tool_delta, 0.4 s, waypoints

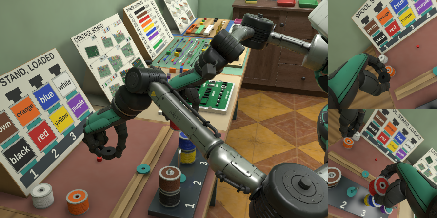R 41 444 797, 0 100 1, -95 0 32, 44, tips 15 16 124, 24 75 125, 6 74 125, -10 42 56, -22 41 51. L -127 461 663, 1 100 1, 95 0 -30, 27, tips 16 -24 125, 24 -66 125, 6 -66 125, -10 -43 56, -22 -42 51. Base. Camera 1436, 0 47 88, 100 0 0

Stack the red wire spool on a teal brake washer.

R499500500500500500485t501512498i500493499m500493498r500500500l500500500 L501500500500500500485t501486497i499507498m500507498r500500500l500500500 B497516500
